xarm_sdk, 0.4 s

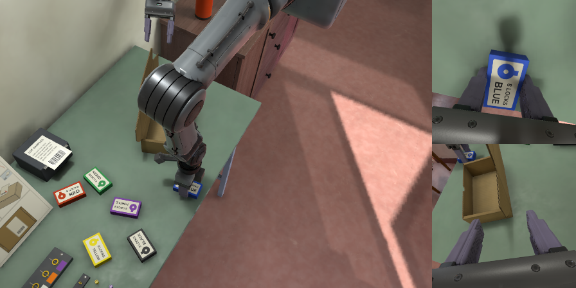R 426 115 991, -34 66 -67, 91 40 -7, 64. L 95 447 798, 0 0 -100, 14 -99 0, 48. Base. Camera -156 937 1830, 20 -54 -82, -87 -49 11
right.set_servo_cartesian([425.9, 114.8, 991.2, -174.3, -47.9, 109.5])
right.set_gripper_position(582)
left.set_servo_cartesian([95.5, 446.6, 798.3, 179.8, 0.1, 8.2])
left.set_gripper_position(431)
base.move(0.0, 0.0, 0.0)

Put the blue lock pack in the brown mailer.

left.set_servo_cartesian([95.4, 447.0, 832.8, 180.0, -0.1, 10.4])
left.set_gripper_position(398)
base.move(0.1, -0.2, 0.0)
